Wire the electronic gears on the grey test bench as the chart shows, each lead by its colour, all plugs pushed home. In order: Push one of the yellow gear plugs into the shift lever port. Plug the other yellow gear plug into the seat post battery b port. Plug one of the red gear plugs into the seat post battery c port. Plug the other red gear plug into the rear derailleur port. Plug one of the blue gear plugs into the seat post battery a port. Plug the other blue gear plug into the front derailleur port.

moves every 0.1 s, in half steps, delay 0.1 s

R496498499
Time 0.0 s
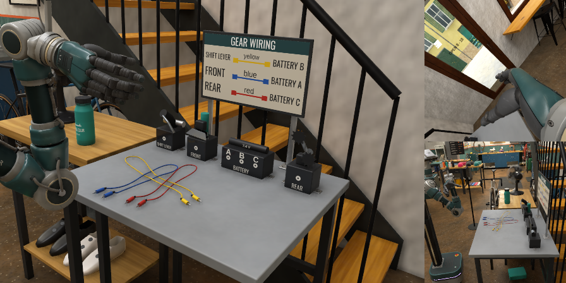C519 R464529433591523534531516406096t515488623i521606624m504606625r487607622l472604602e412598446

Rm500498500
Ri498500500m500481499r500489501l500498501
Ri496500500m500456485r500458494l502476507
Ri495500500m502444462r502436467l506446496
Rm502458456r503448447l507438468
Ri498500500m502481468r502475456l504461454
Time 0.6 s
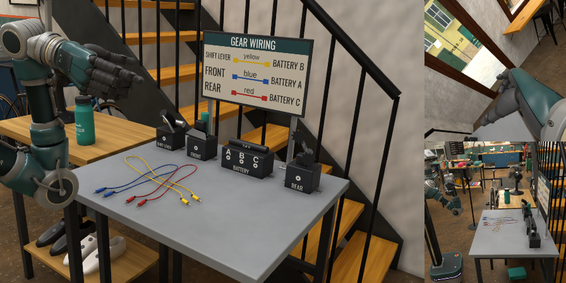C519 R464529433591523534531516406073t515488623i516605624m505548592r489543592l477551598e412598446

Rl502488462
Rm500499494l500500484
Rm500500495r500501495l501500495
B502498504
B509494515
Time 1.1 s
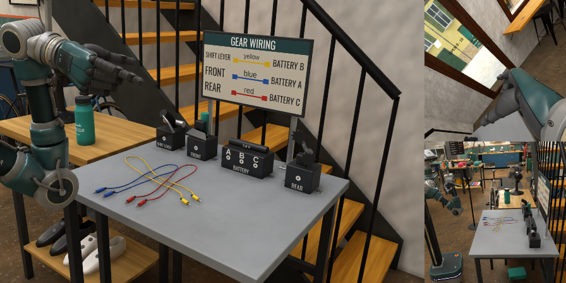C519 R464529433591523534531516406072t515488623i516605624m506543575r490540567l479538561e412598446

Rl500501499 B518489531
B526484546
B533480557
B538477566
B541476571
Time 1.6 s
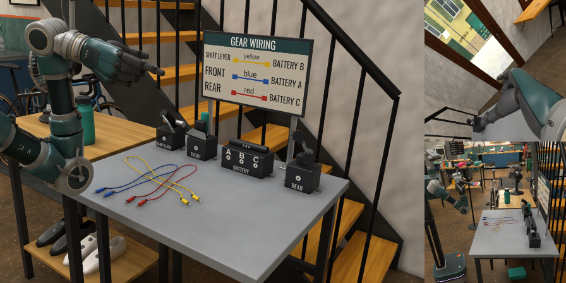C519 R470529467584523549547516413072t515488623i516605624m506543574r490540566l479539560e416598470

B542476573
B541477571
B538478565
B532481556
B525484545
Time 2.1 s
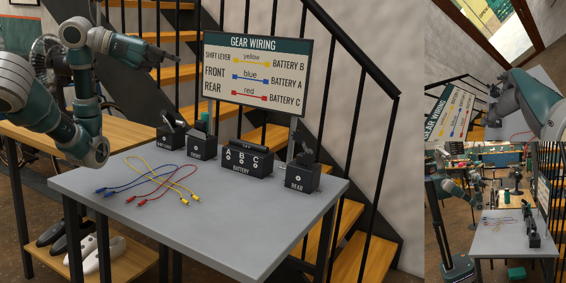C519 R468529517569523569567516427072t515488623i516605624m506543574r490540566l479539560e415597506

B517489532
B509494516
hold
hold
hold
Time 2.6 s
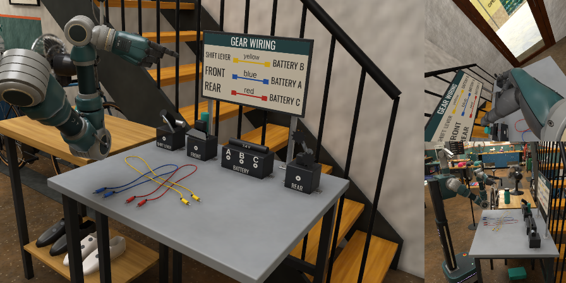C519 R465529527565522573571516432072t515488623i516605624m506543574r490540566l479539560e413597514

hold
hold
hold
hold
hold
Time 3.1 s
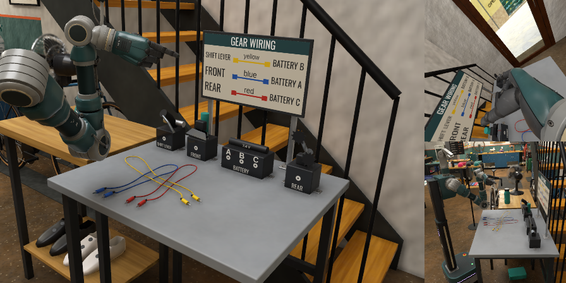C519 R465529527565523573571516432072t515488623i516605624m506543574r490540566l479539560e413598514

R497500497
R497510497e501514498
R499526498e500530500
R499540498e501544498
R499546498e500548494
R497542497e499546496
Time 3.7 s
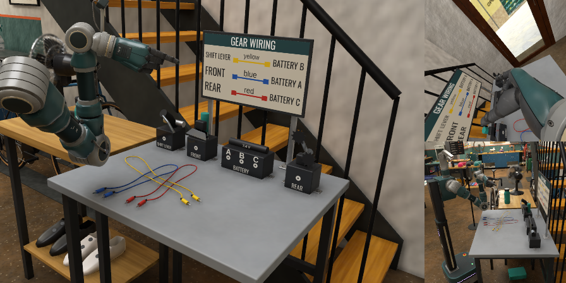C519 R465536528565523573571516432072t515488623i516605624m506543574r490540566l479539560e413606513

R497532497e503534505
R497514497e504518507
hold
hold
R497500497
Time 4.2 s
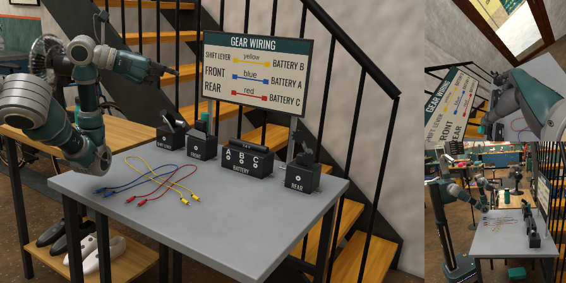C519 R465541528565523573571516432072t515488623i516605624m506543574r490540566l479539560e413610514

hold
R499500498t500502501i500498501
R508504494497508503500t500507501i500493501
R519512487492518506500t500512501i500489501
R531522480489530509500t500514501i499488501e490504499
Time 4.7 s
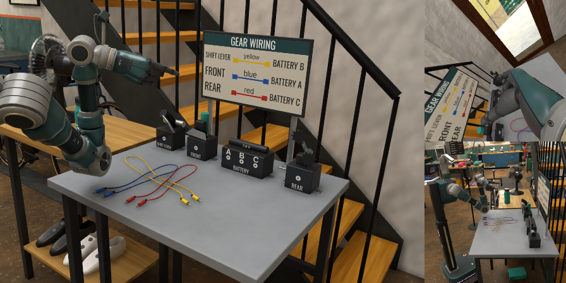C519 R467542527567525570568516429066t515491624i516600625m506543574r490540566l479539560e414610514

R541530475486540512500i499487492e483504501
R542540471484548518500i500487487
R542548467483552520500t500501497i501488483
R536556465487552523500t500504493i501490489
R529562467489552524500t500510486i501490495e486498504
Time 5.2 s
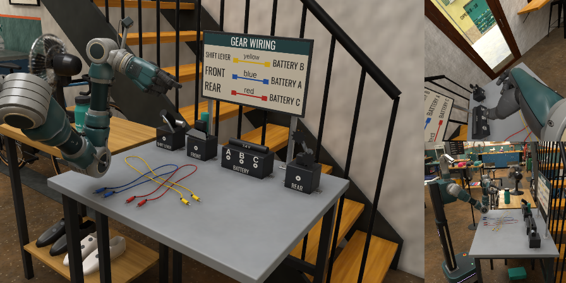C519 R478554519583544534532512406042t515504624i516579610m506543574r490540566l479539560e414611513

R519566472490552524500t500511484i501490499e462492514
R511572476492552525500t501510488i502488500e459486519
R508578480497550524500t501509494i501495500e457478525
R507586483499550525500t501510498i500495500e454466534
R503590490501548525500t501511499i500497500e459456538
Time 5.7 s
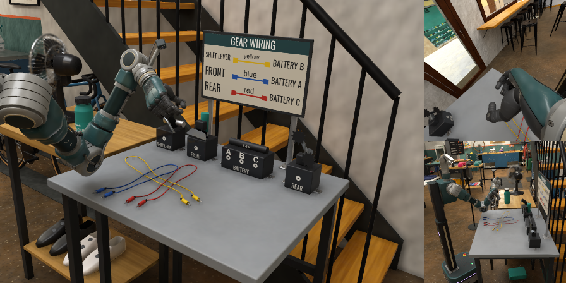C519 R483574511577564491483508402019t516520607i518565608m506543574r490540566l479539560e402606519

R501594496503548524500e471446539
R502600501508546523500t500503500i500498499e486440540
R501606504508544521500t501505497i502491495m500500498r500500498l500500498e503438539
R504610507510544522500t500499500i500499500m500500501r500501500l501500500e517432539
R508612509511542520500t500501499i500498499m500500501r500501500e537428536
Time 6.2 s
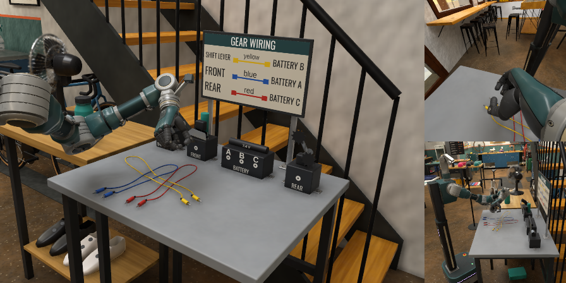C519 R484602510551579466442503419005t517531605i519558606m506543573r490540565l478539559e399591529

R508600509510534516500t500501501i499505502r500500501l500500501e546438527
R508582509509526511500t500502501e548452515
R507558504508516507500e543464509
R506538502505510504500e532474506
R502518499e520482504
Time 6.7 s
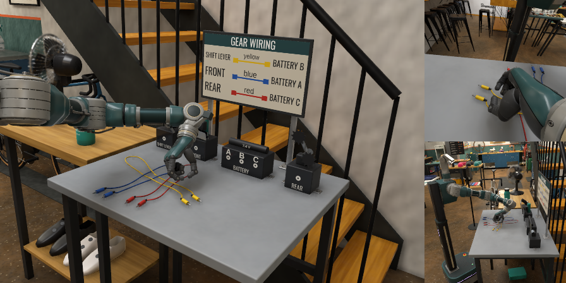C519 R486625513533586461423500436006t517532606i518562607m506543574r490540566l478539560e409579533

R501504498e510494501
hold
hold
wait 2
R497498495
hold
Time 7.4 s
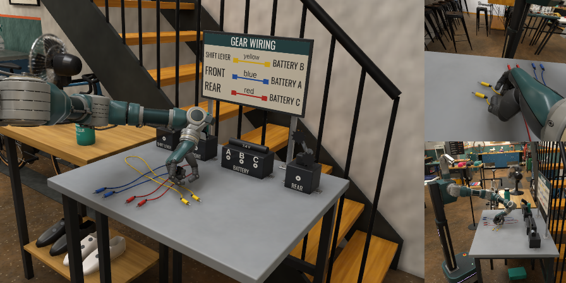C519 R486627513532587461422500437006t517532607i518562607m506543574r490540566l478539560e410578534

R497498495
R497498497
hold
hold
R513504485499498504500e521494498
R527510475496494507500e539490497
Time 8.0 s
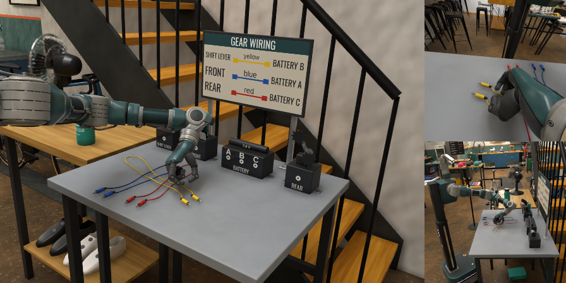C519 R487627512531587461423499437006t517532607i518562607m506543574r490540566l478539560e411578534

R535516469493492508500e542498492
R530518471493492508500e541514488
R516518482
R502516492498498501500
R497508497
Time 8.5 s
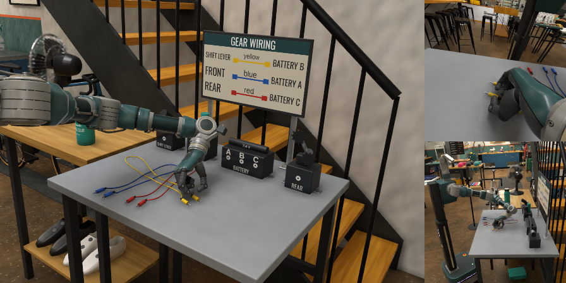C519 R493632506528586458426492433006t517532607i518562607m506543574r490540566l478539560e418579532

hold
hold
R499500498
R499502498
R499504498
R499506498
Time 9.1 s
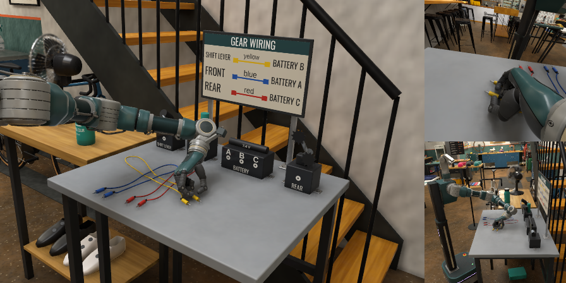C519 R493633506528586458426492433006t517532607i518562607m506543574r490540566l478539560e418580531

R497506497
R497504497
R496504499
R498504499
R499504498
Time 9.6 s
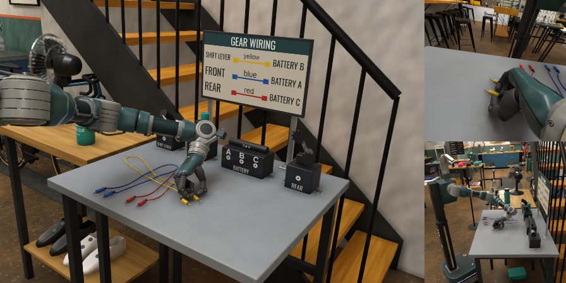C519 R493635506528586458426492433006t517532607i518562607m506543574r490540566l478539560e418581531

R499504498
R497504497
R497504497
R499498498
R499498498
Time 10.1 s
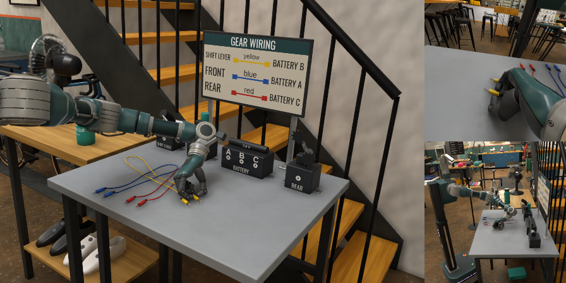C519 R493636506528586458426492433006t518532606i518562607m506543574r490540566l478539560e419581531

hold
hold
hold
Rt500499500
Rt500503500i500498500
Rt500505500i500496500
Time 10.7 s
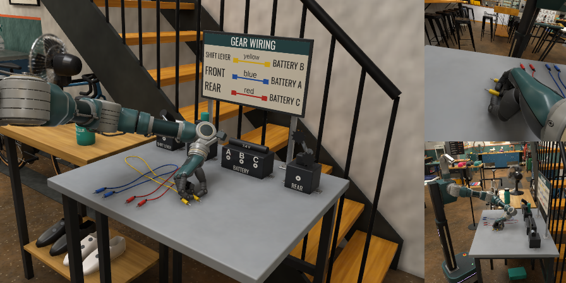C519 R493636506528586458426492433006t518532606i518562607m506543574r490540566l478539560e419581531

R497498497502500499500i500496500
R498498499503500497500i501495500
R498500499503500497500i501495500
R501500498506500495500t500497500i500499500
R501502498506500494500t500502498i500496498m500500499r500500499l501500499
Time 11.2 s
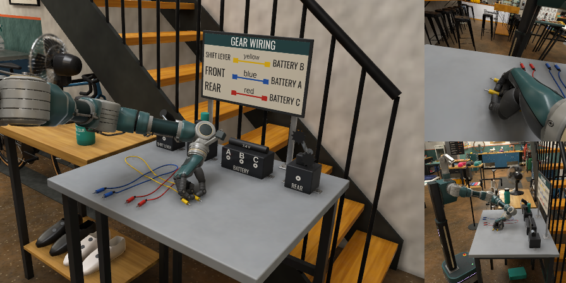C519 R493636506530587460426494433000t518536607i519558608m506543574r490540566l478539560e417581531

R500502500506500494500t501506496i501493496m500500497r500500497l501500497
R500502500506500494500t501509495i502491495
Rm500500497r500500497
R499500498m500500497r500500497l501500498
Rm500500497l501501498
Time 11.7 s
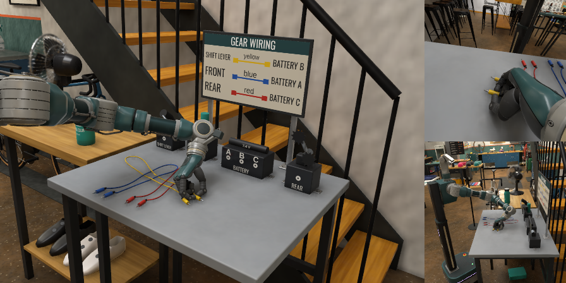C519 R494636507534587464426501433000t518536606i519557607m506543571r490540563l479539557e416580532

Rm500500497r500500497l501500498
Rm500500497r500500497l500500498
hold
Rm500500497r500501497l500500498
R496492499
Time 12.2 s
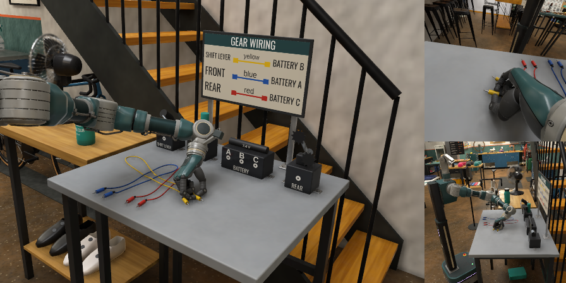C519 R494636507534587464426501433000t518536605i519557607m506543566r490540559l479540554e416580532

R493474502
R485456514497494497500t500506498i500494497m500501498r500501498l500501499
R468444536490484491500t500503499i500496498
R451444558486470485500t500504498i500495498m500501499r500501499
R437454575488456484500t500505497i501494497m500501499r499501499l500501499
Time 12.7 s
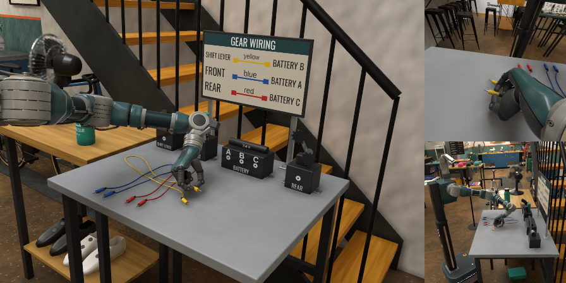C519 R490627513540584463432501427000t518536606i519557608m506544563r490541557l478541552e404577534

R433466584491450487500
R431478588494446492500t501505498i501495497r500501499
R431486588495446494500t501503499i501496498
R433492590499446498500m500500501r500501500e416530468
R434496593500446500500e436558457
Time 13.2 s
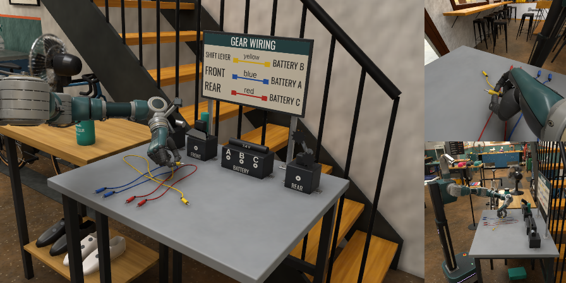C519 R473619537561577484473500404000t518536606i519557608m506545562r490543556l478541551e374580530

R436502593500446500500t500504498e453566454
R438504594500446500500t500505497i501495497e468564455
R440508595500446500500t500506497i501494497e486564458
R443510598501446502500t501507496i501493496e502558465
R447512599500444506500t501508496i501492496e518550474
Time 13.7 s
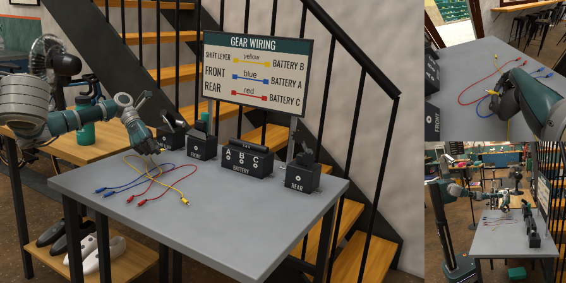C519 R456620565562577515523500403000t518536606i519556608m506545563r490543556l478541551e367597518

R455514599498444508500t501509496i502491495m500500499e532542485
R466516598495444511500e545530497
R479516588492450514500e553516510
R498514568488460517500e556500521
R510508549489474515500e555490525
